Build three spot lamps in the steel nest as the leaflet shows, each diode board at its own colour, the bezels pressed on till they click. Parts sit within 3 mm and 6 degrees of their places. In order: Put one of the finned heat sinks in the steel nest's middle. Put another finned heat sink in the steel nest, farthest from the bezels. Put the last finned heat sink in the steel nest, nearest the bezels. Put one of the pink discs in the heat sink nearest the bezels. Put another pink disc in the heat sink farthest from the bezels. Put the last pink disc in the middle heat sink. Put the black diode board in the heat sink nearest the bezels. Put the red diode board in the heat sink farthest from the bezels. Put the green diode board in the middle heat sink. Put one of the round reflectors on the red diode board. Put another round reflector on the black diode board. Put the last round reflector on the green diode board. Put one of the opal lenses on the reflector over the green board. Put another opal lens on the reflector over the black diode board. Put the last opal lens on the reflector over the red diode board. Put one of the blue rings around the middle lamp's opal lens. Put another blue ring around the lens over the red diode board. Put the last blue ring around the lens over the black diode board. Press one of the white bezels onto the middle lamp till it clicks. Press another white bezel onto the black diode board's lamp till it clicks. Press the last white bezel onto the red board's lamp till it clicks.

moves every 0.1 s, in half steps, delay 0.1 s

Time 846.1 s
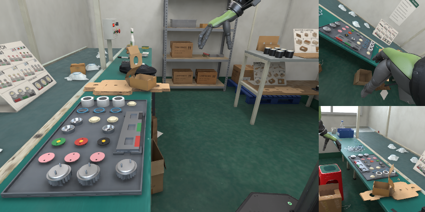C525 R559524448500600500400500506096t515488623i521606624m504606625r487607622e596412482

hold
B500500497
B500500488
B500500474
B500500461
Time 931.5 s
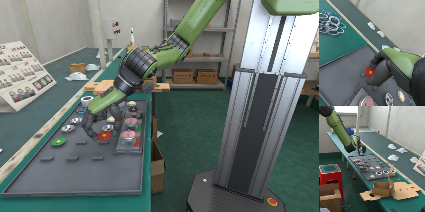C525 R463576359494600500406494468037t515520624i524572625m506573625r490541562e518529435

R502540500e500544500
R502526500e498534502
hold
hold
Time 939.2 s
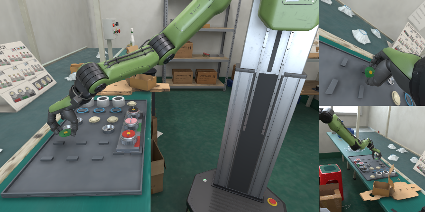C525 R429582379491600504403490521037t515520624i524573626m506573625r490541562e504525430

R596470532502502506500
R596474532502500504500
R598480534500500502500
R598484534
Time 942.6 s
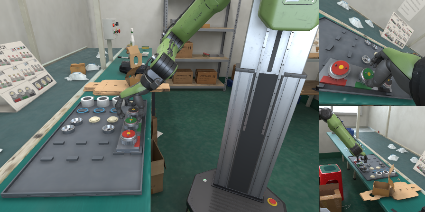C525 R474577397492600501404492527048t515515624i524579626m506579626r490540566e513521463

R437468512507528512500
R427486514507532510500
R423496515508534508500
R421502517506536506500
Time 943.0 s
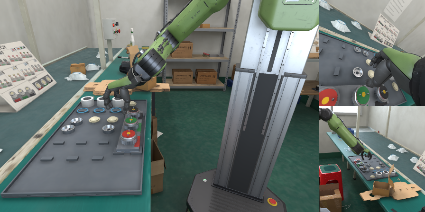C525 R459573400485598509413483547048t515515624i524579626m506579626r490540566e508522455

R419506517506536502500
R419512517504536500500
R419514519502536500500
R419518519500534498500
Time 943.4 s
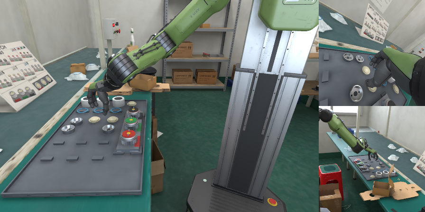C525 R442576404488598516429481567048t515515624i524579626m506579626r490540566e504523442

R419520521496534496500
R421524519492534496500
R425526520488530495500
R439528516486524495500
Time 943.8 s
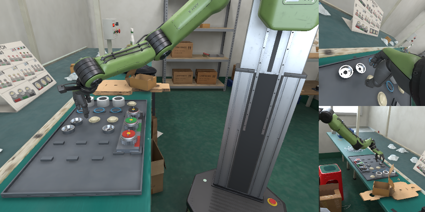C525 R427580407495599514445486582048t515515624i524579626m506579626r490540566e500522429

R457528513486518497500
R480520507490510499500
hold
R498500502
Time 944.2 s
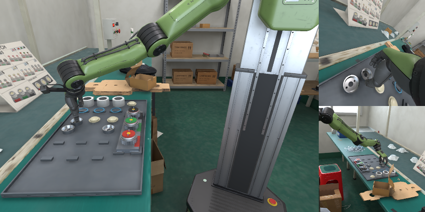C525 R420585408499600506454494589048t515515624i524579626m506579626r490540566e495516417

R500498502
hold
hold
R500512500498500502500
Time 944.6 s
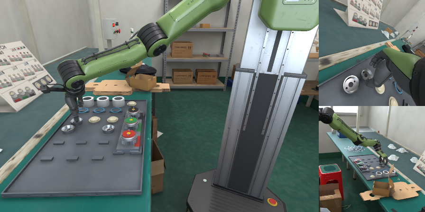C525 R420585409499600506454494589048t515515624i524579626m506579626r490540566e495516417

R500522500496500502500
R500526500494500500500
R500522500t500505500i500496500m500495500
R500516500496500500500i500495500
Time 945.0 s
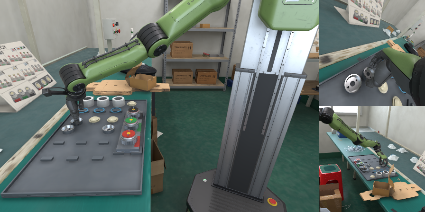C525 R420590409499600503454497589047t515516625i524578626m506578626r490540566e495516415

R500510500t500505500i500495500m500494500
Rt500505500i500494500m500494500
Rt500500499i500499500m500499500
Rt500505499i500498499m500498499r500500499
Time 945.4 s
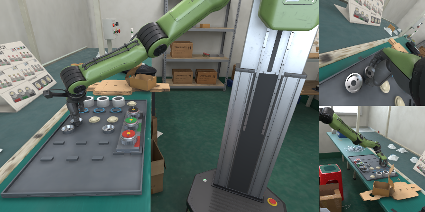C525 R419591409499600502454498589040t515518624i524573626m506573626r490540566e495516414

Rt501510498i500496499m500496498r500500497
R502496496502498500500
R513476487508492502500r500500497
R530458476512486503500r500500497
R555460459512476503500i499496499r500500497
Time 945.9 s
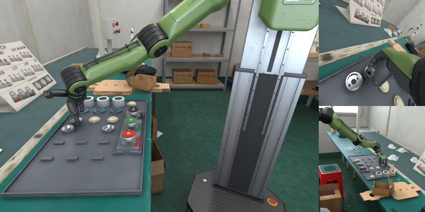C525 R421588407497600505451494587038t515520624i524573625m506573625r490540563e497519420

R573474446506466502500r500500497
R582490441500462500500
R582498439496462498500r500501497
R576504442494464496500
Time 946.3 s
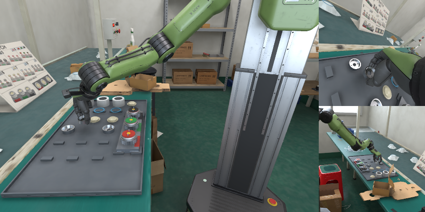C525 R434583398494599508434490575038t515520624i524573625m506573625r490540559e503525430

R565506448494468494500
R538506466494480496500r500501498
R513502485
hold
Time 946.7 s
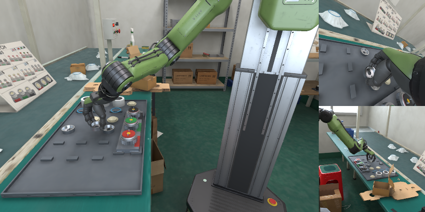C525 R447584388495600503419495559038t515520624i524573625m506573625r490542556e508529435

hold
hold
hold
R502500500 B500500496
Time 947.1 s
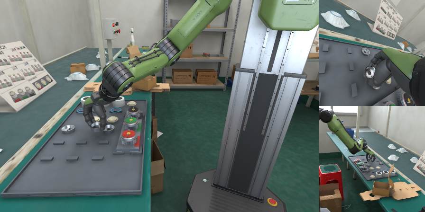C525 R447584388496600503419495559038t515520624i524573625m506573625r490542556e508529435

B500500483
R500500502 B500500464
B500500447
R500500504 B500500438
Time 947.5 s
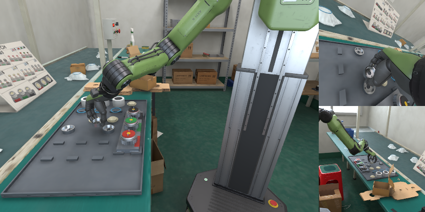C525 R445584403496600503425495566038t515520624i524573625m506573625r490542556e510529444

B500500437
B500500443
B500500454
B500500472
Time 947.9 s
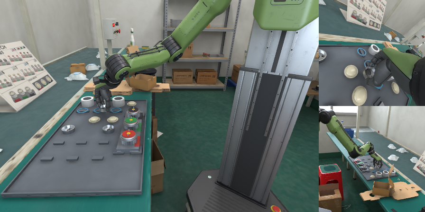C525 R444584431497600504437495578038t515520624i524573625m506573625r490542556e515529461

R500500498
R500498496
hold
R500498500
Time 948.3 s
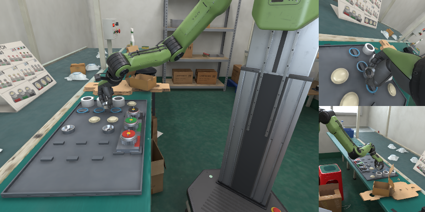C525 R444584433497600504438495579038t515520624i524573625m506573625r490542556e516529462

R500500502
hold
hold
R511488483500488500500
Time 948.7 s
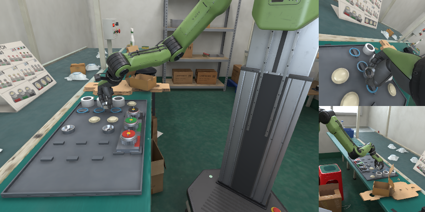C525 R444584433497600504438495579038t515520624i524573625m506573625r490542556e516529462

R520476465500476500500
R527476456498470498500
R527482450498466498500
R529488446496464496500
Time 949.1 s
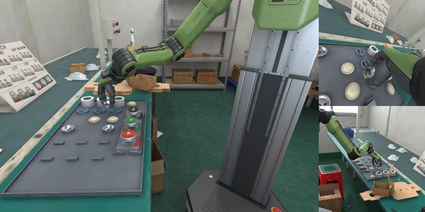C525 R449579425497600502423496564038t515520624i524573625m506573625r490542556e518530464

R529488446496464496500
R529490446496464498500
R529492446496464498500
R531494446498464498500
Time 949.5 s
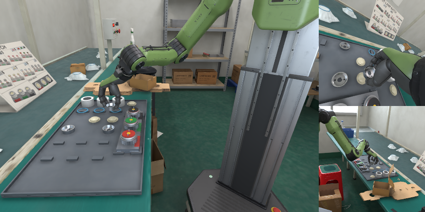C525 R455577413499600499409499542038t515520624i524573625m506573625r490542556e522532464

R529492446498466498500
R529494446498466498500
R529494446498464500500
R531494446498464500500
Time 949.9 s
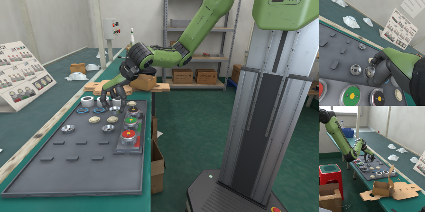C525 R461575402500600498401501517038t515520624i524573625m506573625r490542556e526536462

R531496446500464500500
R531496444500464500500
R531496444500464502500t499508499r499501500
R531498446500464502500
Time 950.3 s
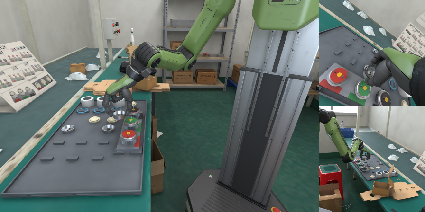C525 R468574391500600498400500490038t515520624i524573625m506573625r490542556e530539457

R531500446500466502500
R531500446502466504500
R529502446502466504500
R527510452502468504500
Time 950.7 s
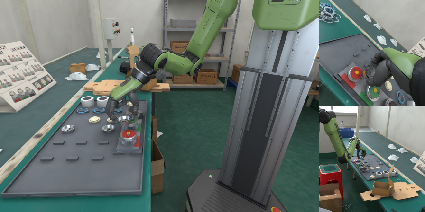C525 R474574380498600499406498465038t514519624i524573625m506573625r489543556e536543450

R524516461502474502500t501509499
R515512477500486502500
hold
hold
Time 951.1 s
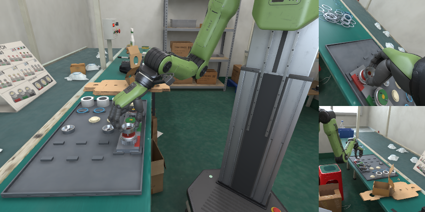C525 R477576374497600499411497454038t514520624i524573625m506573625r489543556e539545447

R500500500500500500500
hold
R500502500500502498500
R500506500500504496500
R500508500
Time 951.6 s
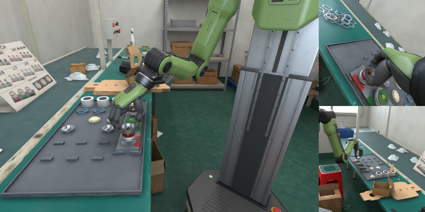C525 R477577375497600500411498455038t514520624i524573625m506573625r489543556e539545447

R500510500
R500510500
R500510500t502507499i500497500m500497499
R500506500t501502500i500499500m500499500
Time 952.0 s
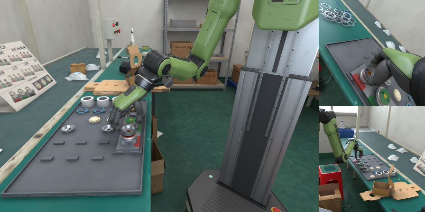C525 R477579375498600500410498455038t514520624i524573625m506573625r489543556e540545446

Rt500499500i500501500m500501500
Rt499498500i500502500m500502500
Rt499497500i500503500m500504500
Rt499496500i500504500m500504500
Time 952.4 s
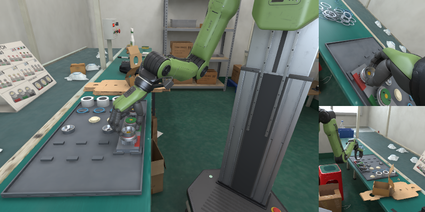C525 R477579375499600499411499455042t515518624i524575625m506575625r489543556e540545447

Rt500497500m500504500r500499502
Rr500499505
hold
Rr501499505
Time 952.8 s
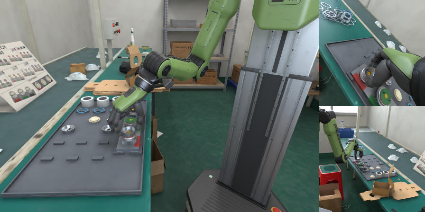C525 R477579375499600499411498455049t514515624i524578625m506579625r489542559e540545447

Ri500501500r501499505
hold
Rr500499503
R500496500
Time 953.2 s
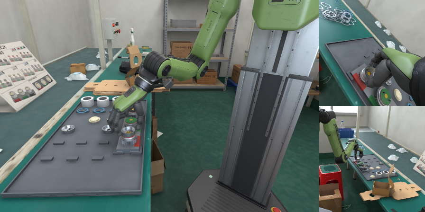C525 R477579375499600499411498455049t514515624i524579625m506579625r490541565e540545447

R494470502502502502500
R482444505504504504500i500499500
R453444515504512506500
R422458525504518508500
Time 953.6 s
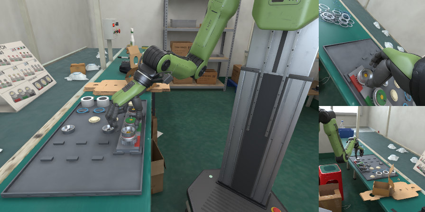C525 R474572375496600501410497457049t514515624i524579625m506579625r490540566e534543446

R404484532504522506500
R400506534502524504500
R400522534500524504500
R398528536500524502500
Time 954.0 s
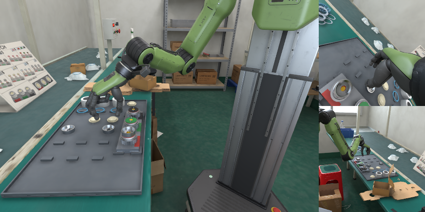C525 R454570382493600504404494473049t514515624i524578625m506579625r490540566e522538446

R400534536498524500500
R402538536498524500500
R402542536496524500500
R406540536496522498500
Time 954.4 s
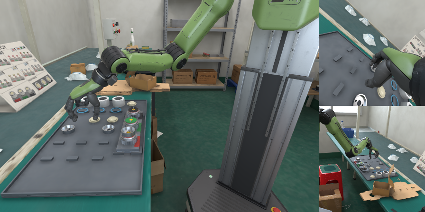C525 R433578389494600504401494491049t514515624i524578625m506579625r490540566e513532440

R422534531496518498500
R440526524496514498500
R467514514
hold
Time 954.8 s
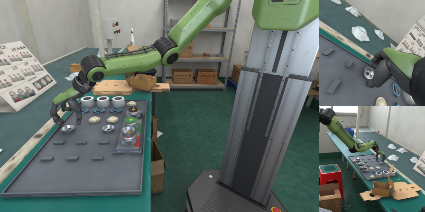C525 R418585394497600502400497503049t514515624i524578625m506579625r490540566e506526432

R502500504500500502500
hold
hold
R500510500498500500500
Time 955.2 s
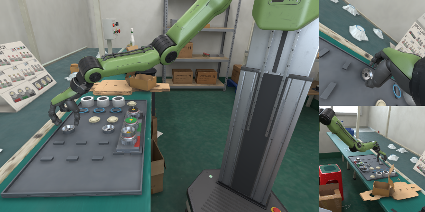C525 R418585394496600502400496503049t514515624i524578625m506579625r490540566e506526433

R500522500
R500526500498500498500
R500522500498500498500t501504500i500496500m500496500
R500516500t501505500i500495500m500495500
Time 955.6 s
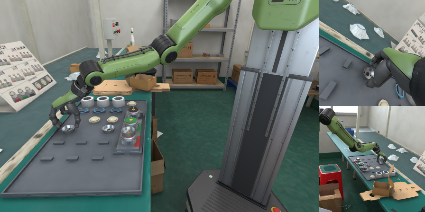C525 R418589394497600501400497503049t514515624i524578625m506579625r490540566e506526432

R500510500i500495500m500495500
Rt500504500i500495500m500495500
Rt500501500i499500500m500495500
Rt500502500i499500500m500499500
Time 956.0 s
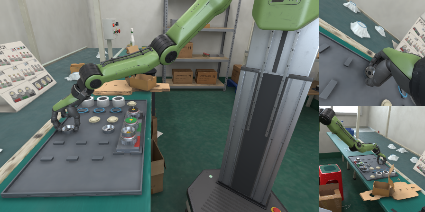C525 R418591394498600500400498503040t515518625i524573625m506573626r490540566e506526430

Rt500507499i499498500m500498499r500500499
R504498502t501510498i500496499m500497498r500500497
R523490509502502502500
R547480521502502504500i500495499m500495499r500500497
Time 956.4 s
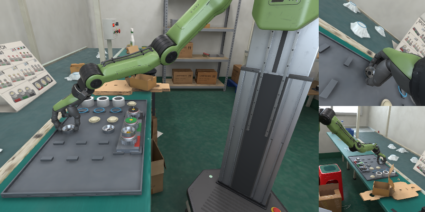C525 R419590395497600501400497504038t515520624i524573625m506573625r490540563e507527433

R570472528504500504500r500500497
R584466533504500504500
R590464533504500504500t500509499r500500497
R590468533502500504500
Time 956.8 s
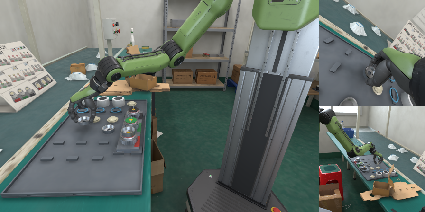C525 R436583402493600503400493504038t515520624i524573625m507573625r490540560e517533452

R590470533r500501497
R592470536500502502500
R592472536
R592474536t501509499r500501499
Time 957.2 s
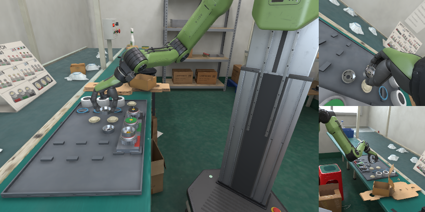C525 R455576410490600503401490505038t515520624i524572625m507573625r490541557e524530471

R594482536500500498500
R590490535498500496500
R570508528498500494500r500501499
R547522517498500492500
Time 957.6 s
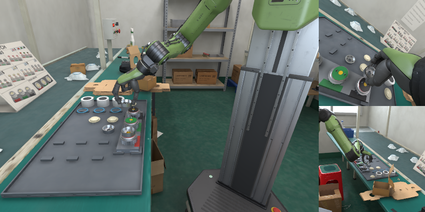C525 R472574418492600502400492505038t515520624i524572625m507573625r490542556e529523485

R524522505
hold
hold
R500500500
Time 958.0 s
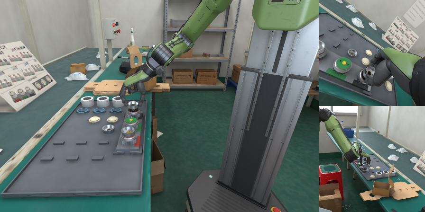C525 R475577419495600501400495505038t515520624i524572625m507573625r490543556e531524486

R500500500500502500500
R500502500500504498500
R500506498500504498500
R500508498500502498500
R500510500500502498500
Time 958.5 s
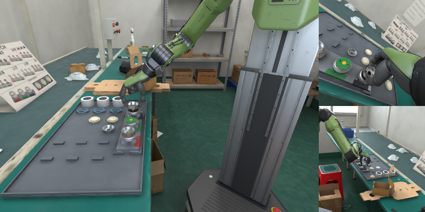C525 R475577419496600502400496507038t515520624i524572625m507573625r490543556e531525485

R500510500
R500510500t502507499i499496500m500497499
R500506500t501502500i500499500m500499500
R500502500500500500500t500499500i500501500m500501500
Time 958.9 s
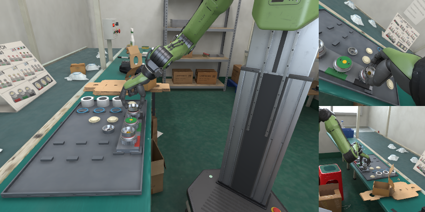C525 R475579419497600501400497508038t516519625i524573625m507573625r490543556e532526484

Rt499498500i500502500m500502500
Rt499497500i500503500m500504500
Rt499496500i500504500m500504500
Rt500497500i500504500m500504500r500498504
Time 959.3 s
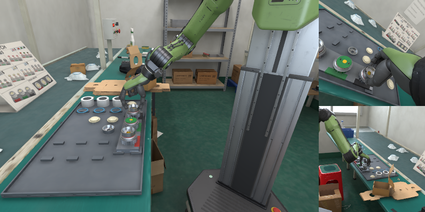C525 R475580419497600501400497508044t515517625i524575625m507576625r490543556e532526484

Rr500497506
Rr500497507
Rr500499506
hold
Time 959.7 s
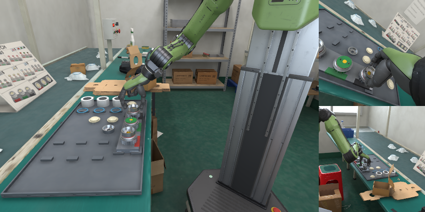C525 R475580419497600501400497508049t515514625i524578625m507579625r490539562e532526484

Rr500501503
hold
hold
R498476496502498504500t500501500m500499500
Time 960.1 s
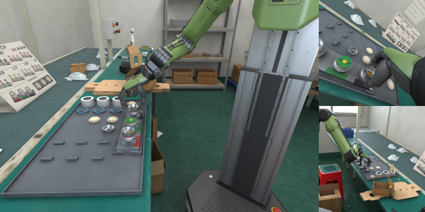C525 R475580419497600501400497508049t515514625i524578625m507579625r490540566e532526484

R491454487502498506500
R472458466502494506500
R453476447502490504500
R442504436500490500500
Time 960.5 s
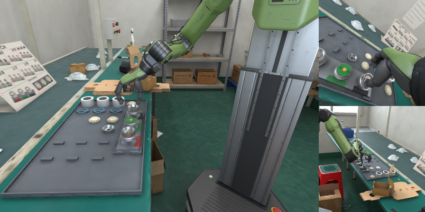C525 R470572412493600503400493503048t515515625i524578625m507578625r490540566e528528479

R440526434498490498500
R444540439496488498500
R449546447496488498500
R462546462496492498500
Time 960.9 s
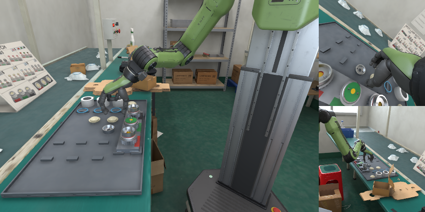C525 R458580399496600500400496495048t515515625i524579625m507578625r490540566e527536462

R475540476496496498500
R489524489
hold
hold
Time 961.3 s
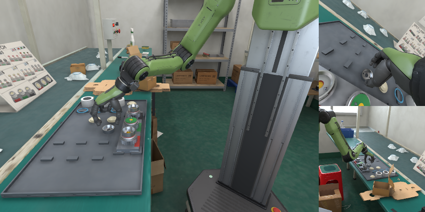C525 R455585396497600499400497493048t515515625i524579625m507578625r490540566e527538457

R500500502
R500502500500500500500
R500512500
R500522500498500498500
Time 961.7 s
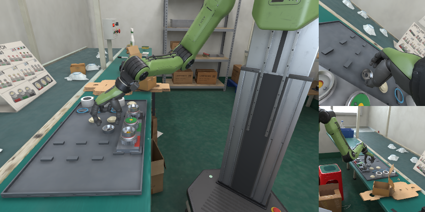C525 R455585396497600499400497493048t515515625i524579625m507578625r490540566e527538457

R500526502
R498522502t500504500i500496500m500495500
R500516500500500498500t500505500i500495500
R500508498t500505500i500495500m500495500
